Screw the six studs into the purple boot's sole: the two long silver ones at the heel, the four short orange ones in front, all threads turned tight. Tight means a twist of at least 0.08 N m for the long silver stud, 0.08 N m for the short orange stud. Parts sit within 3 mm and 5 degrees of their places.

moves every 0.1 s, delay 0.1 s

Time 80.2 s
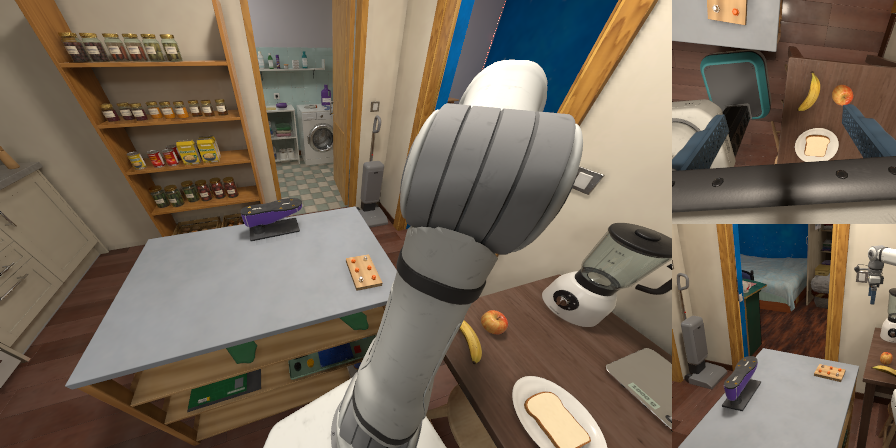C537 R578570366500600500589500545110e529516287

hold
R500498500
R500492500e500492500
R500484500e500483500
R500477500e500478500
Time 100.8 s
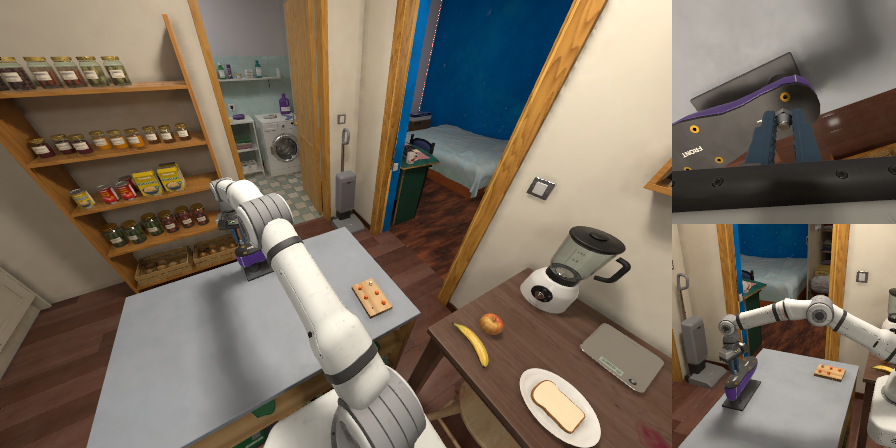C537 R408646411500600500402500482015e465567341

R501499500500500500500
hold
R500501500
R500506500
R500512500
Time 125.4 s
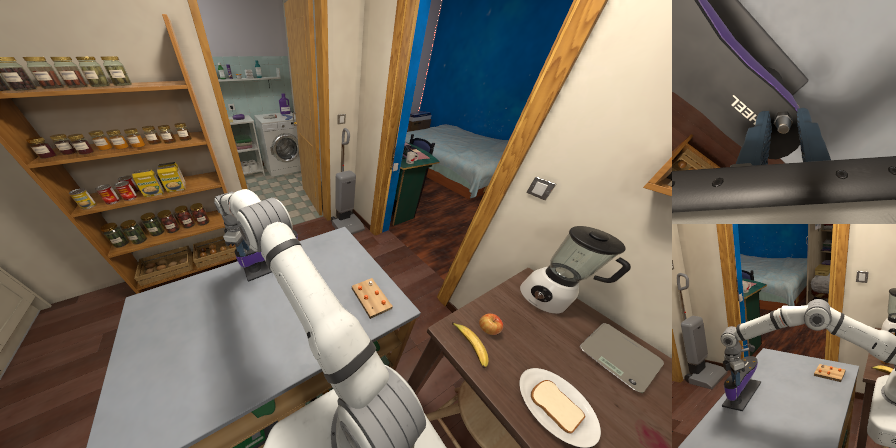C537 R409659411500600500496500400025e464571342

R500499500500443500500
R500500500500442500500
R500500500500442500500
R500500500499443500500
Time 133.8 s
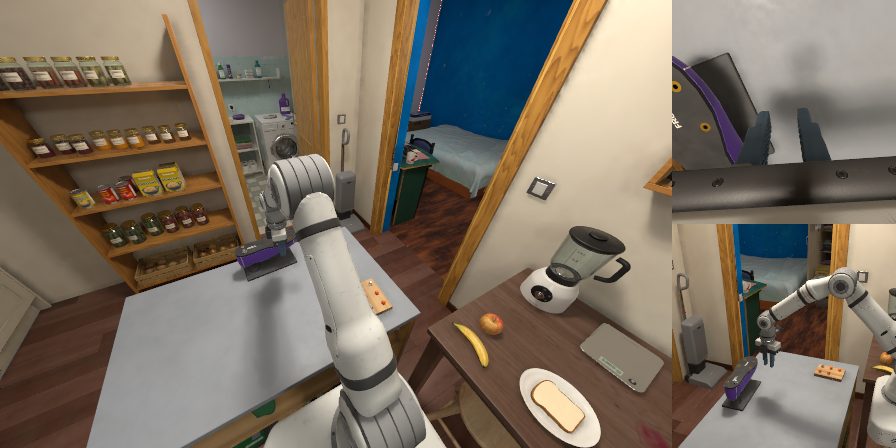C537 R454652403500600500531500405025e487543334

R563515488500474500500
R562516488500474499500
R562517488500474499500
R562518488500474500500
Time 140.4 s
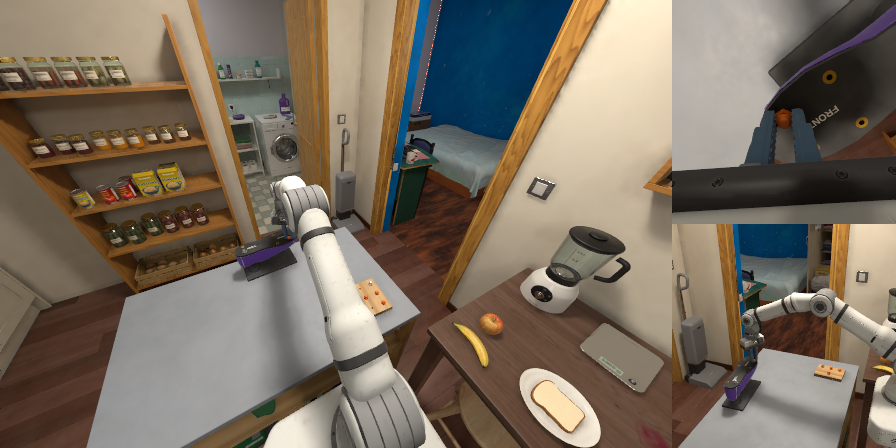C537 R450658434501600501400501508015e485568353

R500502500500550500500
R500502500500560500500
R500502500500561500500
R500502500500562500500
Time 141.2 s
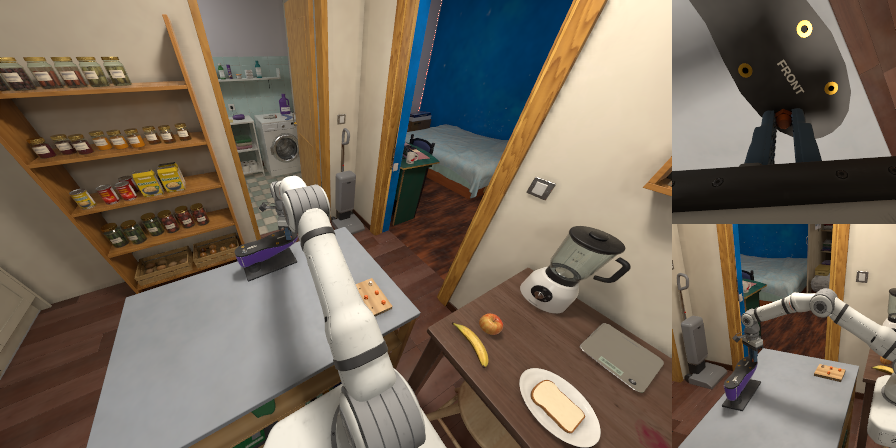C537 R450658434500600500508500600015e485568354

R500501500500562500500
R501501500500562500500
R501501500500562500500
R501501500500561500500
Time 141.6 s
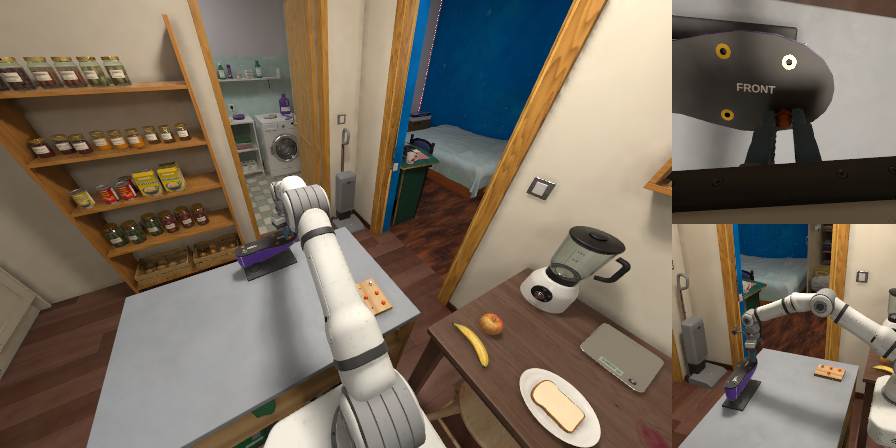C537 R450658434500600500583500555015e485568354

R501501500500561500500
R501501500500562500500
R501501500500562500500
R501501500499561499500
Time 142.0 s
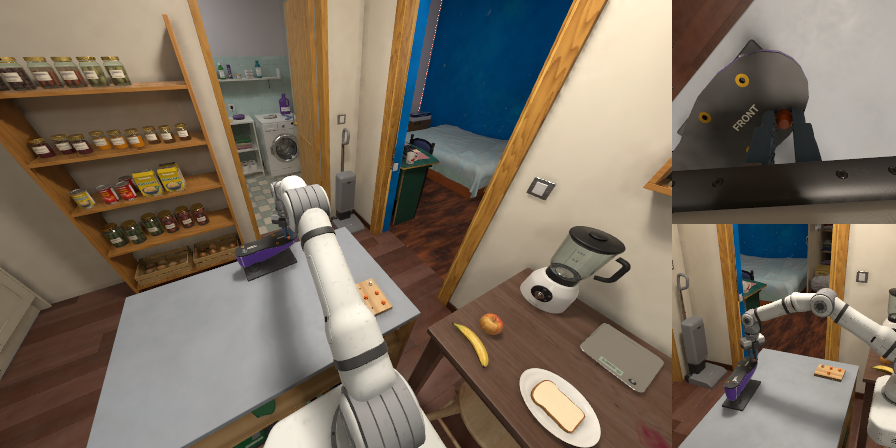C537 R450658434499600500595501469015e485568353

R501501500499561499500
R501501500500562500500
R501501500500562500500
R501501500500561499500
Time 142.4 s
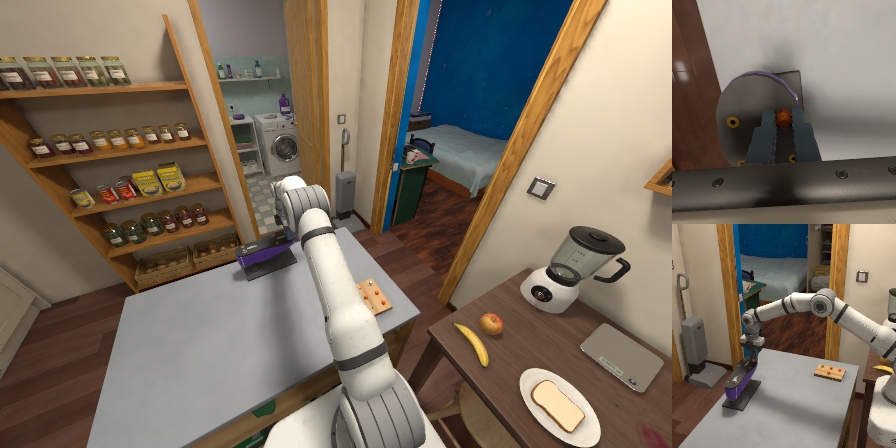C537 R450659434499600500535500406015e485568354

R501501500500561499500
R501501500500561499500
R501501500500558499500
R501501500500541499500
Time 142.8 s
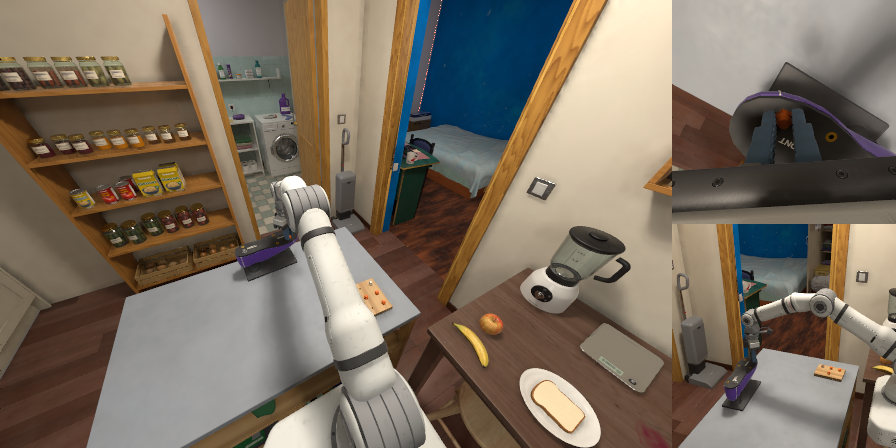C537 R450659434500600500449500414015e485568354

R501501500500522499510
R501501500500508500500
R501501500500502500500
hold
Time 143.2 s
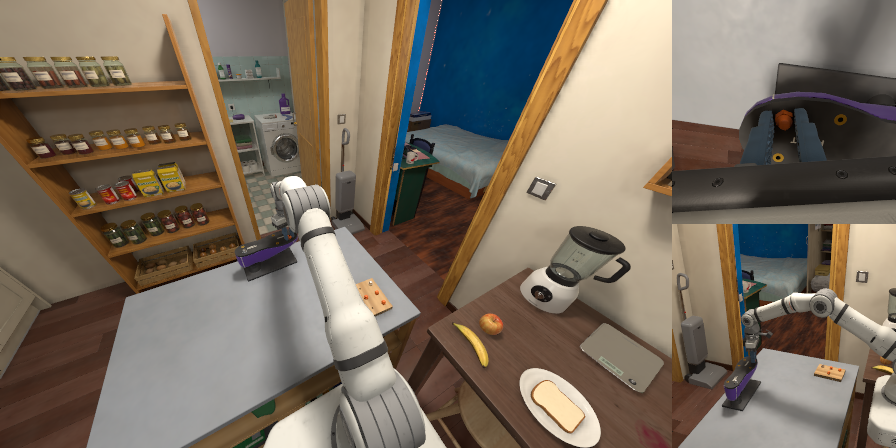C537 R450659434500600500426500433024e485568354

R500499500500496500500
R500499500500476500500
R500500500500454500500
R500500500500442500500
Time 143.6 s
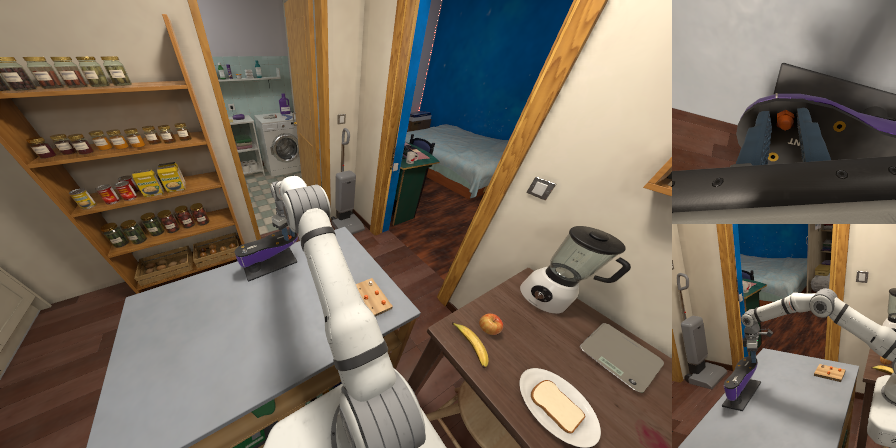C537 R450659434500600500443500418025e485568354

R500500500500440500500
R500499500500440501500
R500499499500441501500
R500499500500441500500
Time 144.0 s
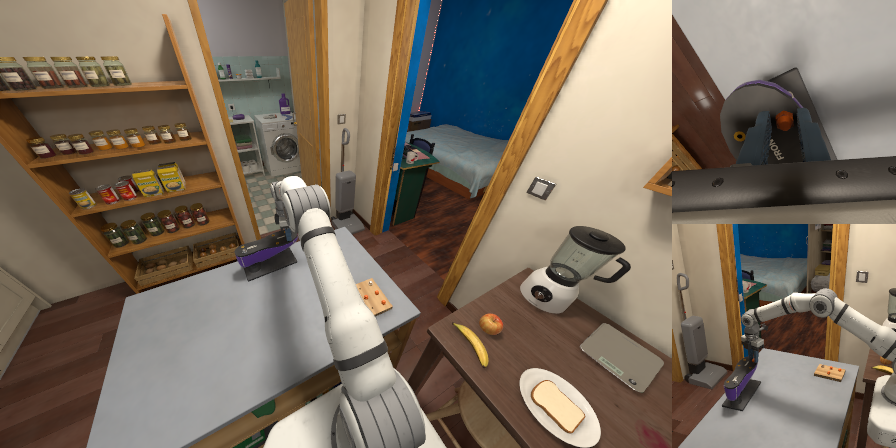C537 R450659434500600500527500404025e485568354

R500500500500440500500
R500500500500440500500
R501500499500441500500
R500499500500441500500
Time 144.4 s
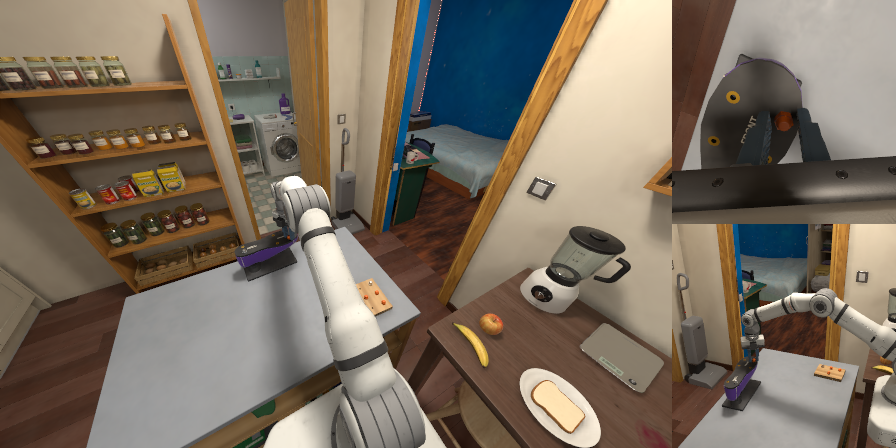C537 R450659434500600500591500459025e485568353

R500500500499440500500
R500500500499440500500
R500500499500441500500
R500499499500441500500
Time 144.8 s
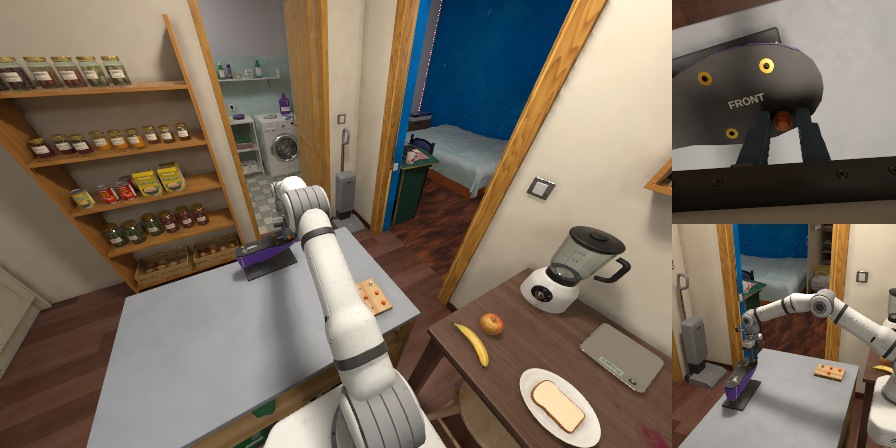C537 R450659434500600500590500543025e485568354

R500500500500440500500
R500500500500440501500
R501500500500441501500
R501499500500441500500
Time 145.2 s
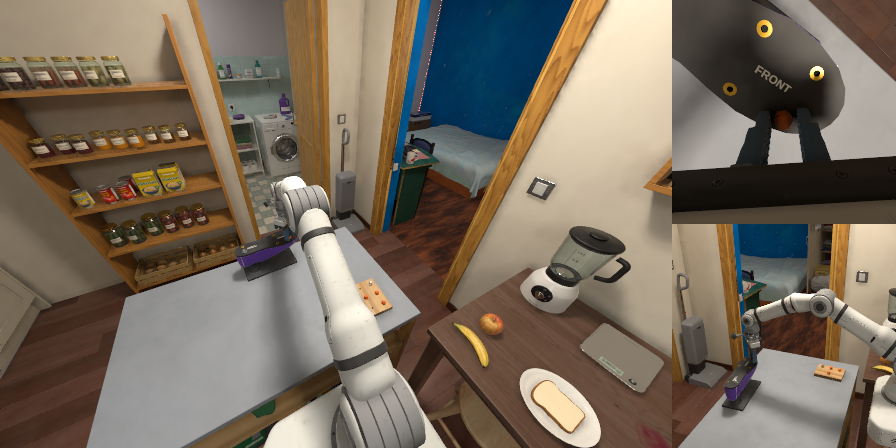C537 R450659434500600500525500597025e485568354

R500500500500440500500
R499500500500440500500
R500500499500441500500
R500499499500441500500
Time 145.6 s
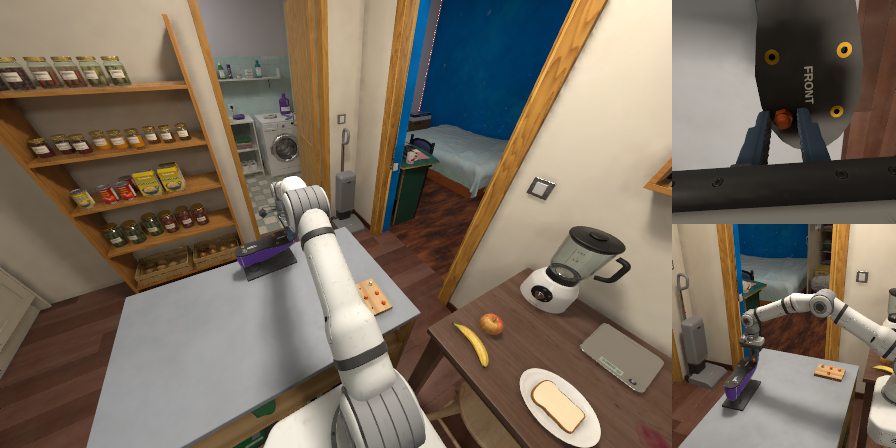C537 R450659434500600500442500581025e485568354

R500500500500444500475
R500500500500464500500
hold
hold
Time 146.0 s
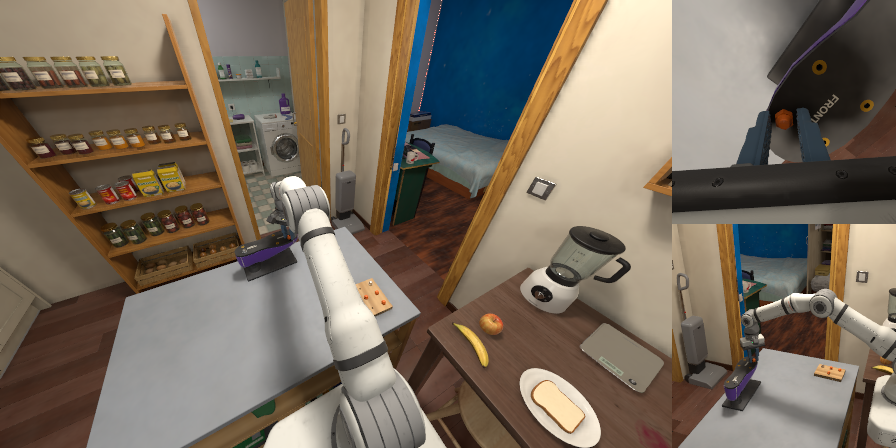C537 R450659434501600500405501530020e485568354

R501499500500500500500
hold
hold
hold
R501499500500525500500
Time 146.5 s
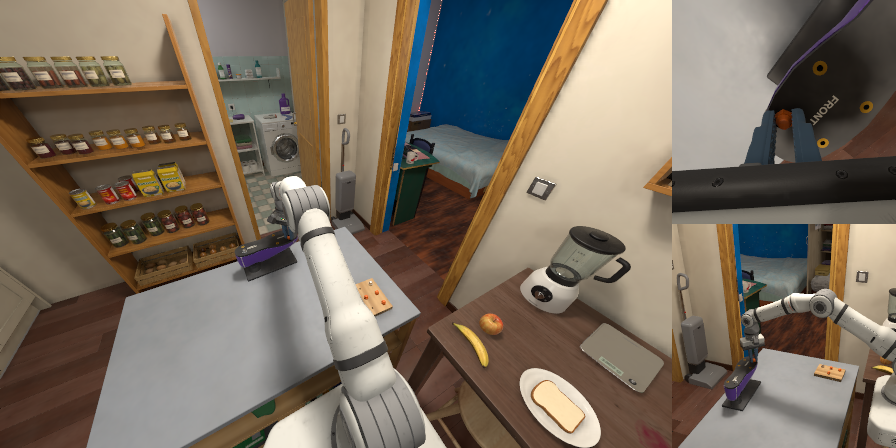C537 R450659434500600500405500530015e485568354

R501499500500550500500
R501499500500561500500
R501499500500561499500
R501499500500561499500
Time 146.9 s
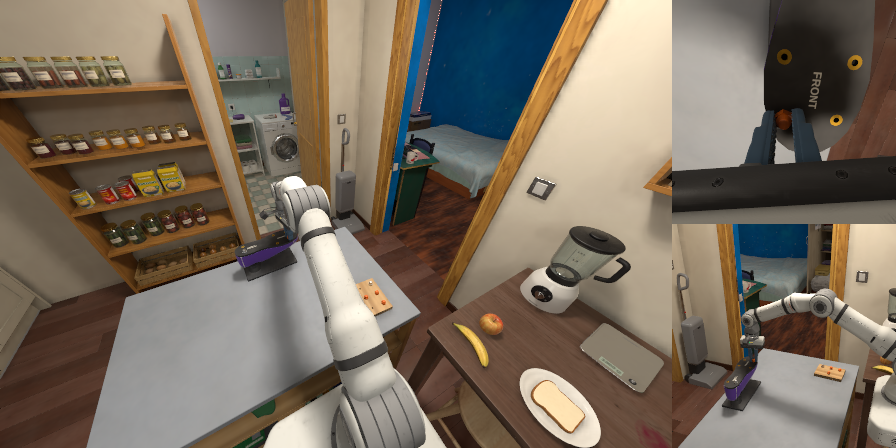C537 R450659434500600500446500584015e485568354

R501499500500561499500
R501499500500561499500
R501499500500561499500
R501499500500562499500
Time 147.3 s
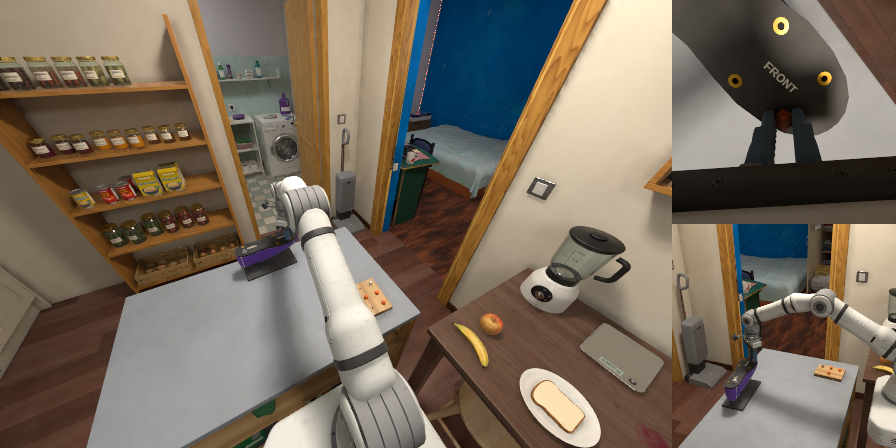C537 R450659434500600500531500595015e485568354

R501499501500562499500
R501499501500561499500
R501499501500561499500
R501499501501561499500
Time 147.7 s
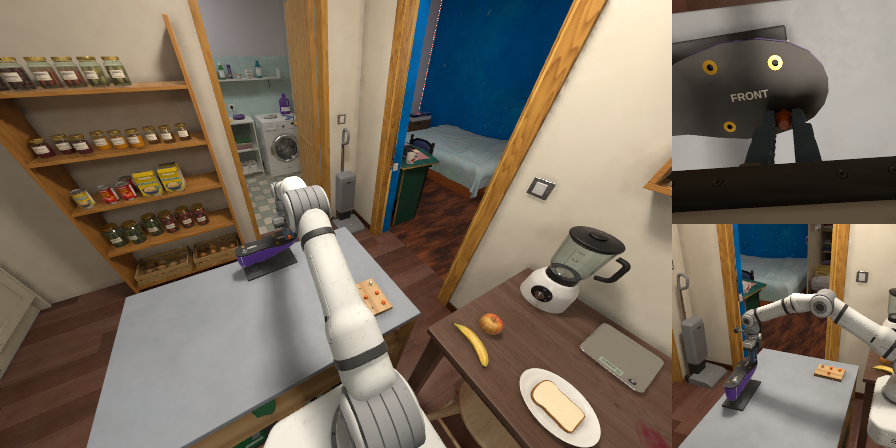C537 R450659434500600499594501535015e485568354

R501499501501561499500
R501499501500562499500
R501499501500562499500
R501499501501561499500
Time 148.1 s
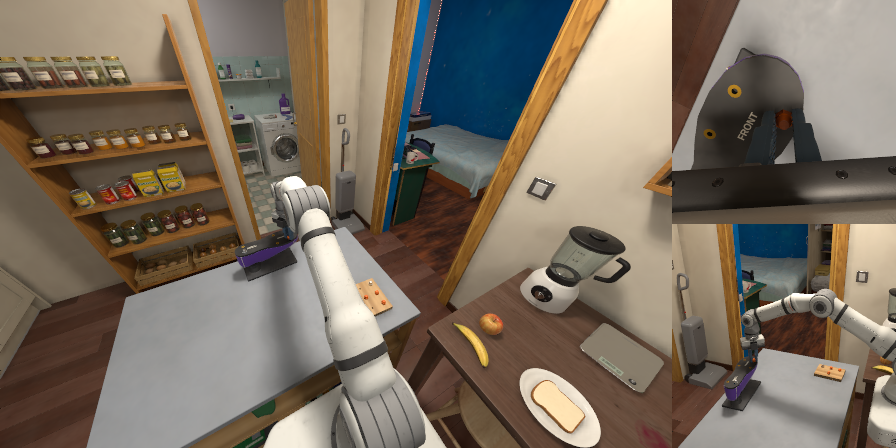C537 R450659434500600499585500448015e485568354

R501499501501561499500
R501499501501561499500
R502499501500561499500
R502499501500561500500
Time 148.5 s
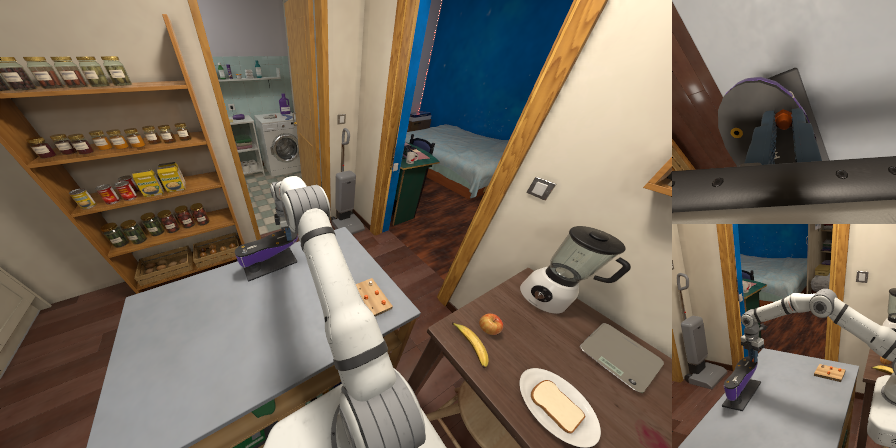C537 R450659434500600500513500401015e485568354

R502499500501561499500
R502499500501555499500
R502499500500546499500
R501499500500532499500
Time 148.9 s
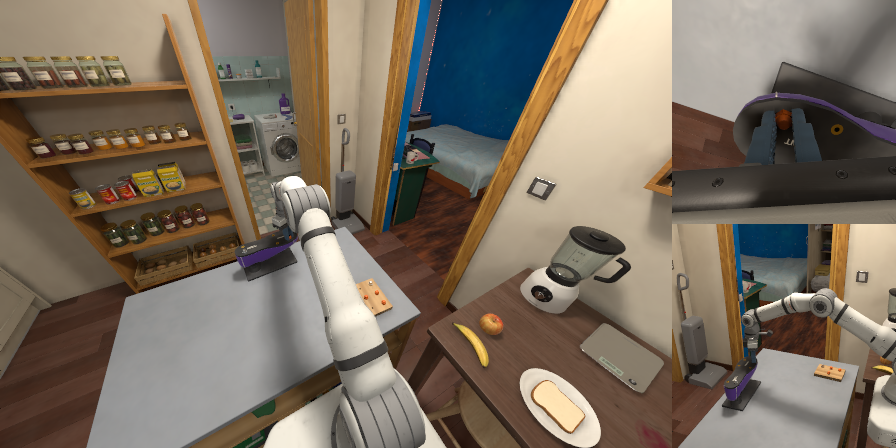C537 R450659434500600500435500424015e485568353

R501499500500518499510
R501499500500508500500
R501499500500502500500
hold
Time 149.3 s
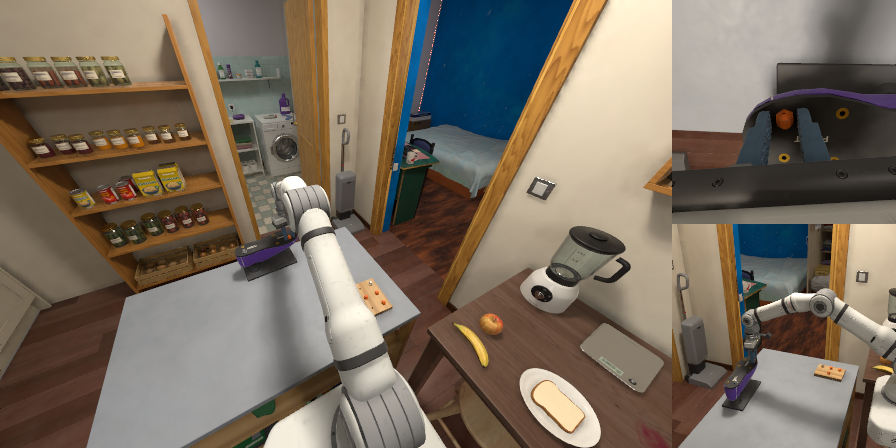C537 R450659434500600500419500442025e485568354

R500500500500495499500
R500500500500476500500
R500500499500454500500
R500500499500443500500
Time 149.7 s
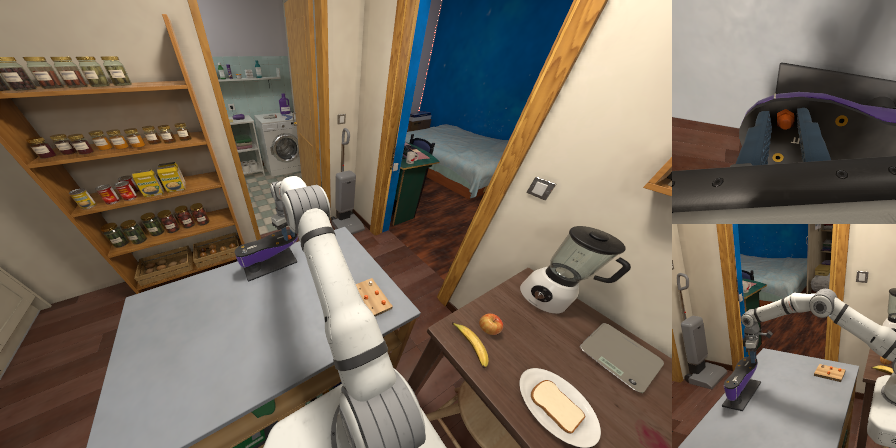C537 R450659434500600500435500424025e485568354

R500500500500441500500
R500500500500440501500
R500500500499440501500
R500499500500440500500
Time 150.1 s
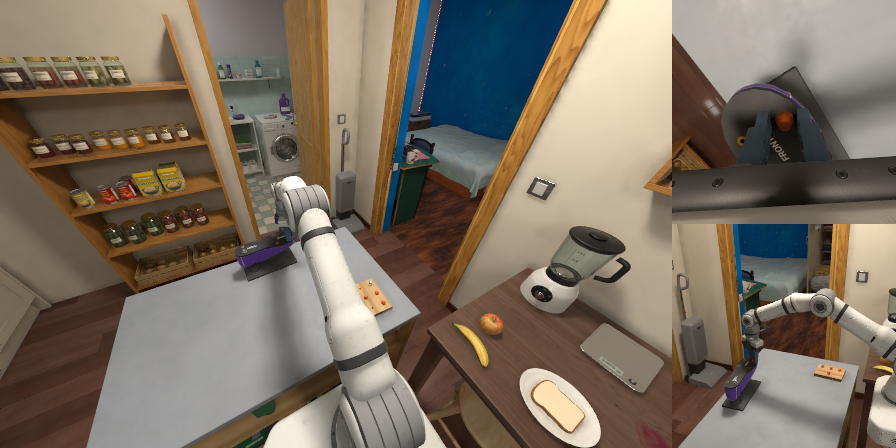C537 R450659434500600500516500401025e485568353

R500499500500441500500
R500499499500441500500
R500500500500440500500
R500500500500440500500
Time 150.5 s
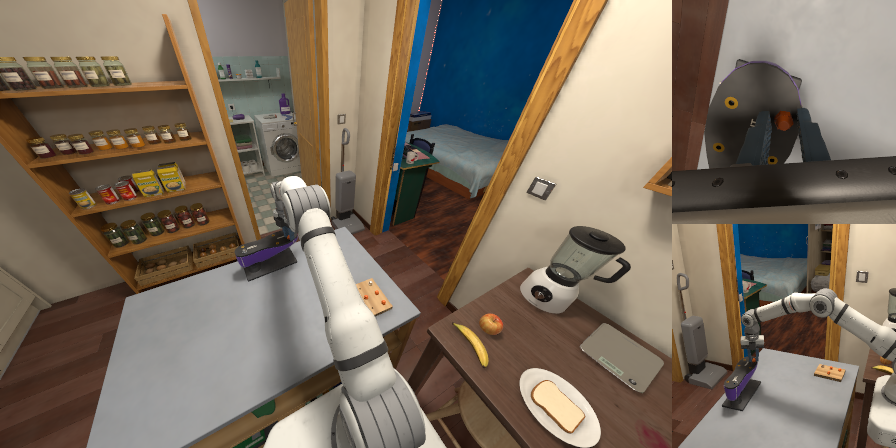C537 R450659434500600500586500448025e485568354

R500500500499441500500
R500500499499441500500
R501500499500440500500
R500499499500440501500
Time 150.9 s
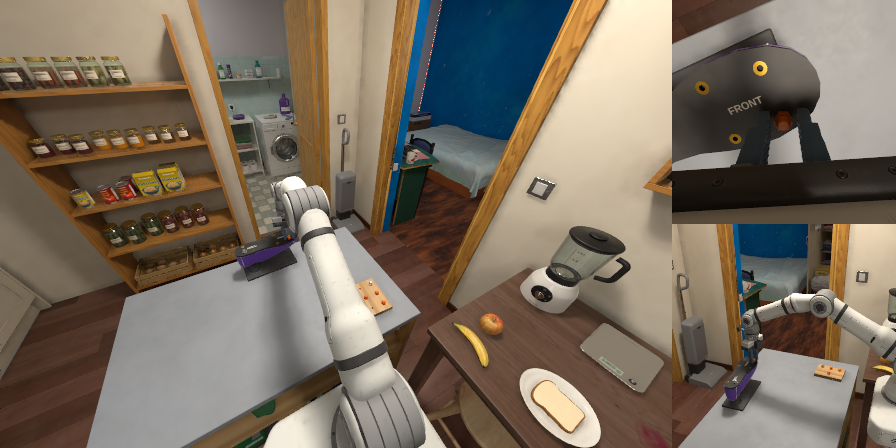C537 R450659434500600500595500532025e485569354

R500499500500441501500
R500500500500441500500
R501500500500440500500
R500500500500440500500
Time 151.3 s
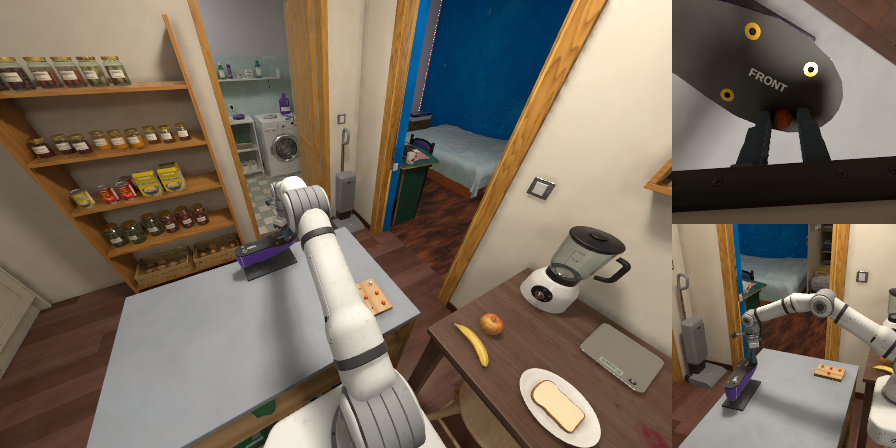C537 R450659434500600500536500593025e485568354

R500500500500441500500
R500500500500441500500
R500499500500440500500
R501499500500440501500
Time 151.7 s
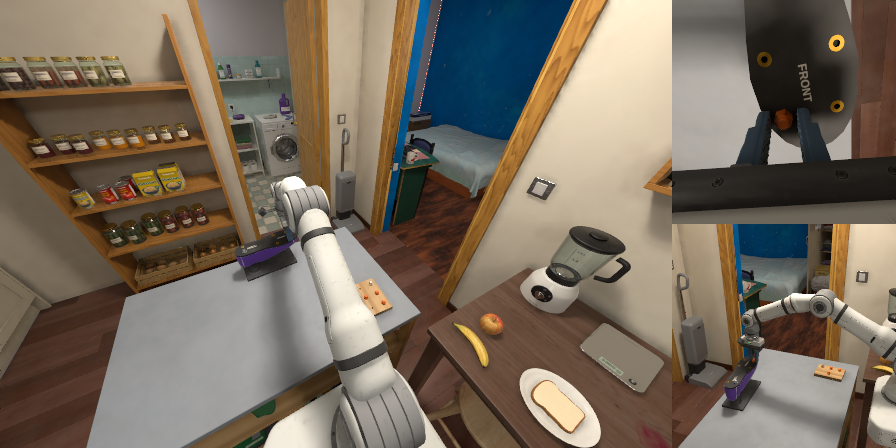C537 R450659434500600500452500588025e485569354

R500500499500445501475
R500500499500465500500
R500499500500486500500
hold
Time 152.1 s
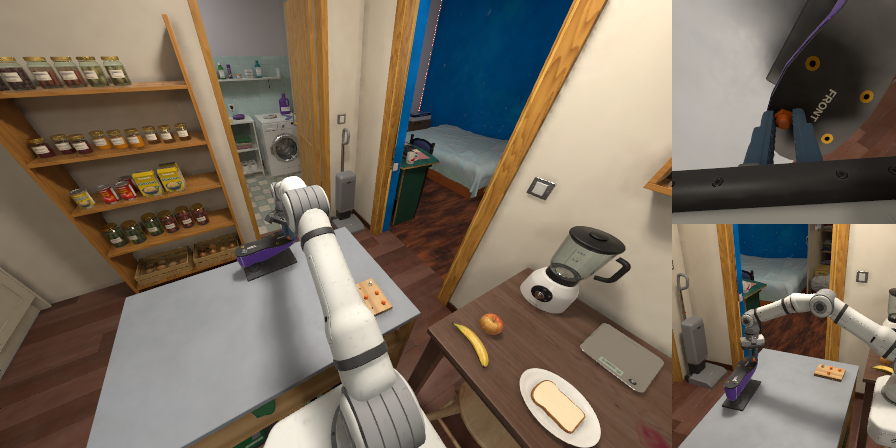C537 R450659434500600500409500541016e485568354

hold
hold
R501499500500526500500
R501499500500550499500
R501499500500560499500
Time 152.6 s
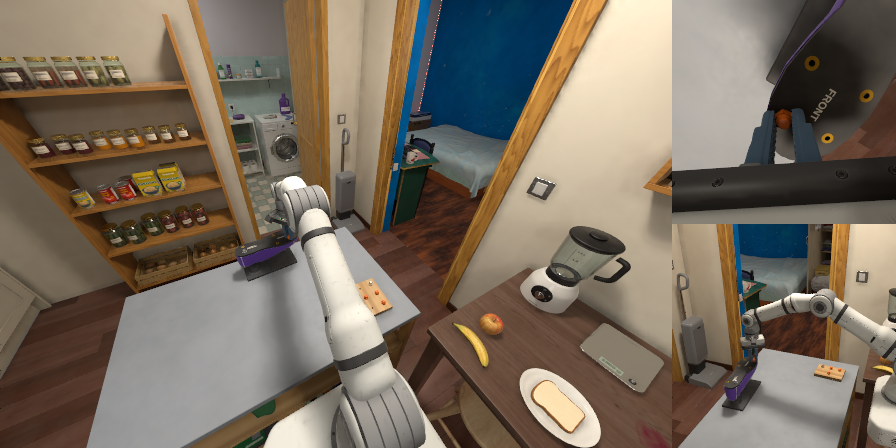C537 R450659434500600500415500553015e485568354

R501499500500561499500
R500499500500562499500
R500499500500561499500
R500499500500561499500
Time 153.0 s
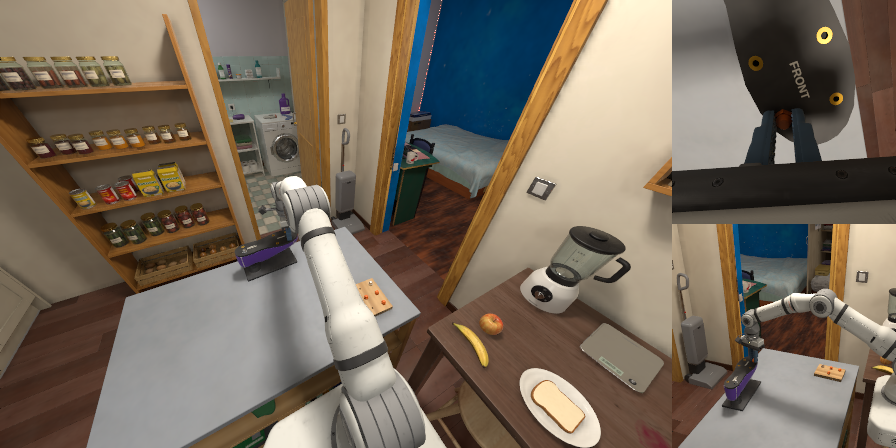C537 R450659434500600500487500599015e485568354

R500499501500561499500
R500499501500562500500
R500499501501562500500
R500499501501561499500
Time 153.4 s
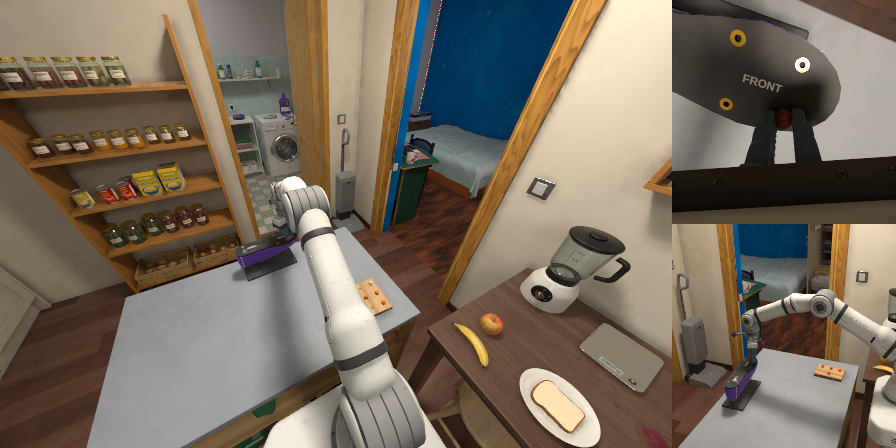C537 R450659434500600499570501572015e485568354

R501499501500561499500
R501499501500561500500
R501499501501561499500
R501499501500561499500
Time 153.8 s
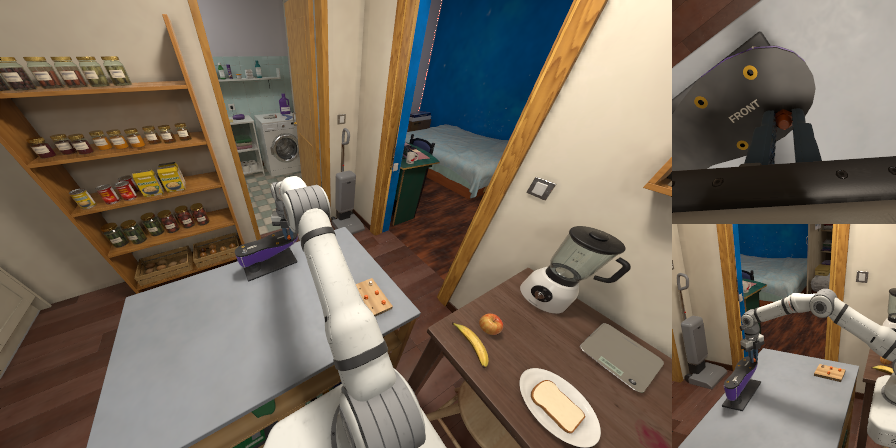C537 R450659434499600499600501490015e485568354

R501499501500562499500
R501499501500562499500
R501499501501561499500
R502499501501561499500
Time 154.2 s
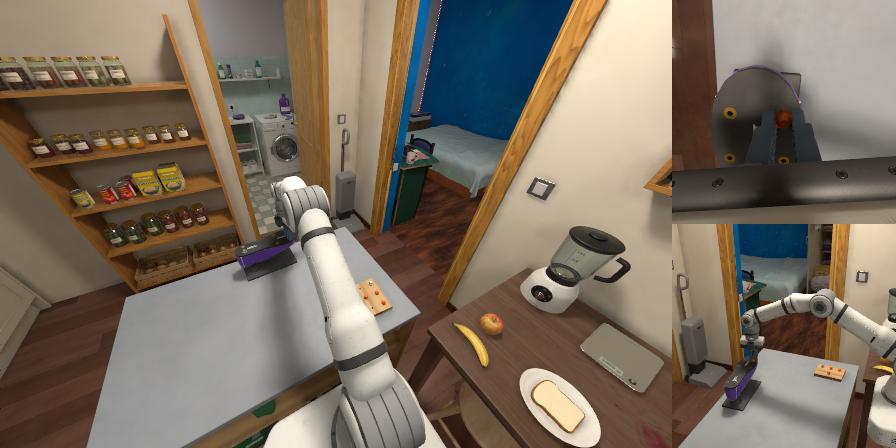C537 R450659434500600499554500416015e485568354

R502499501500561499500
R502499501500562499500
R502499501501560499500
R502499500501549499500
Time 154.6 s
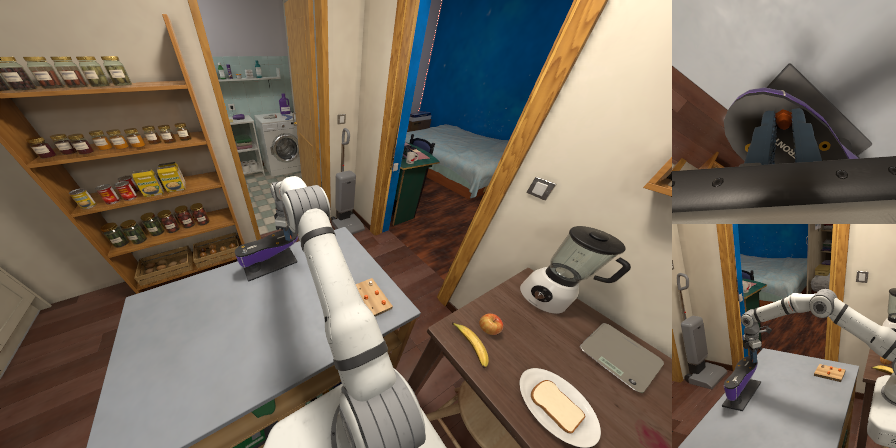C537 R450659434500600500468499405015e485569354

R502499500500536499500
R501499500500524499500
R501499500500515499510
R501499500500507500500
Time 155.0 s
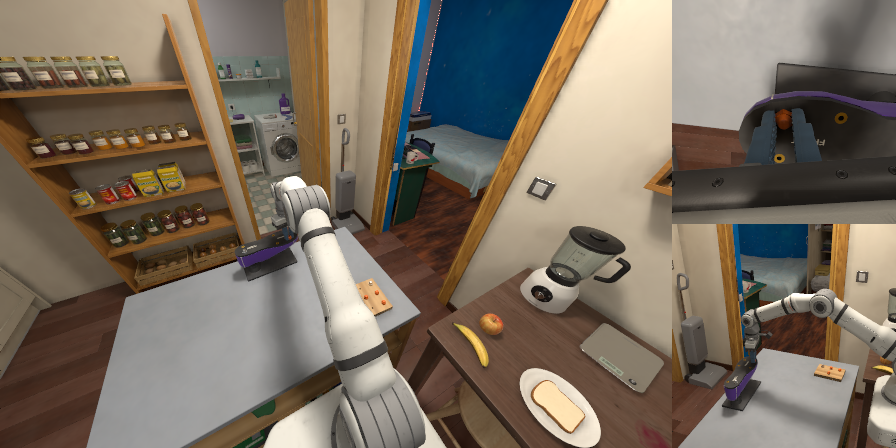C537 R450659434500600500422500437015e485568354

hold
hold
R500500500500496499500
R500500500500476500500
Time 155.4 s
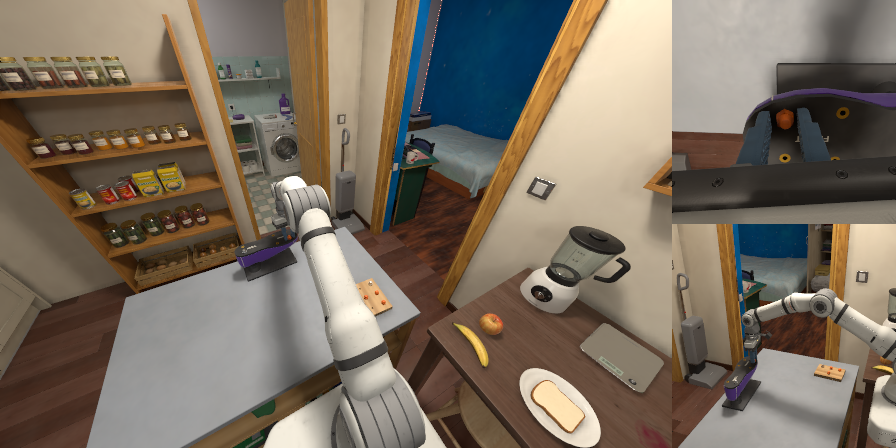C537 R450659434500600500418500443025e485568354

R500500499500453500500
R501500499500442500500
R500500500500441500500
R500500500500441501500
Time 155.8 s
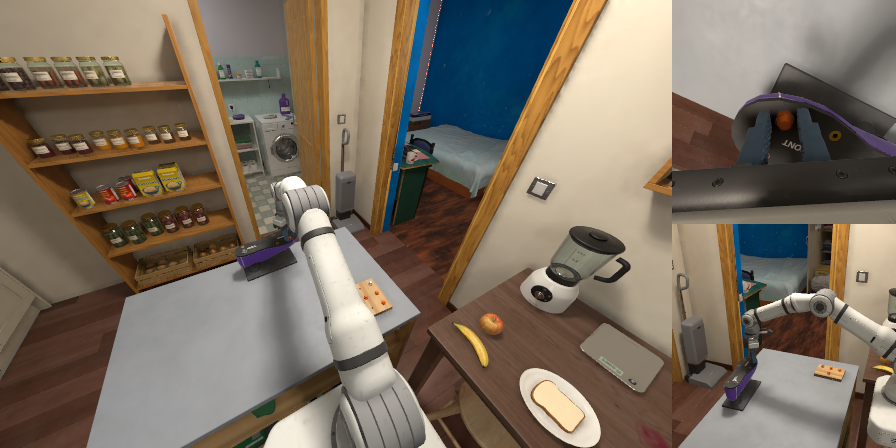C537 R450659434500600500461500408025e485568354

R500500500500440501500
R500499500500440500500
R500499500500441500500
R500500499500441500500
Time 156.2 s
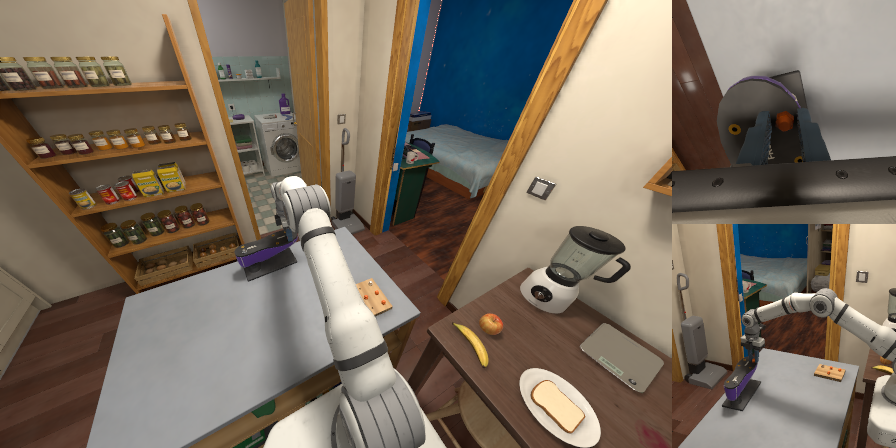C537 R450659434500600500546501411025e485568354

R500500499500440500500
R500499500500440500500
R500499500499441500500
R501500500499441500500
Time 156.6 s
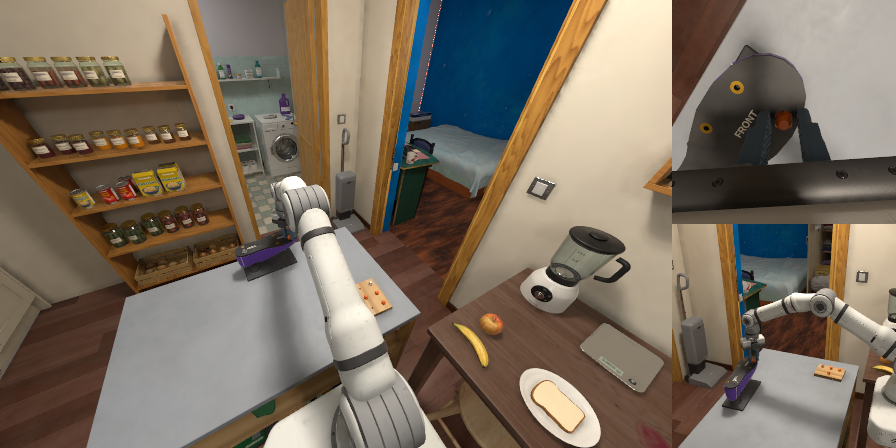C537 R450659434500600500598500478025e485568354

R500500500500440500500
R500500500500440500500
R500500499500441500500
R500500499500441500500
